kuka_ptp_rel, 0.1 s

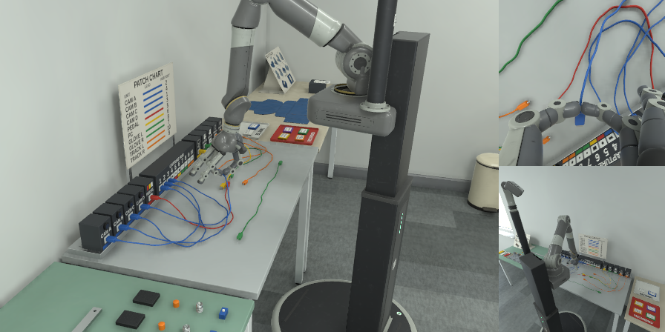R joints -31 49 -6 125 -44 -9 13, 464 197 102, 16 11 -98, 44 88 17, 0, tips 0 -14 158, 30 104 172, 0 8 160, -30 106 171. Torso joints 949. Base. Camera -402 1521 820, 45 -80 -40, -87 -50 1

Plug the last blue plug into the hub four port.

PTP_REL {A1 2.38, A2 0.41, A3 2.26, A4 -1.38, A5 -3.52, A6 1.46, A7 -2.06}
SET_thumb({thumb_x 0.0, thumb_y 0.1, thumb_z -0.9})
SET_ring({ring_x 0.0, ring_y -0.6, ring_z 1.0})
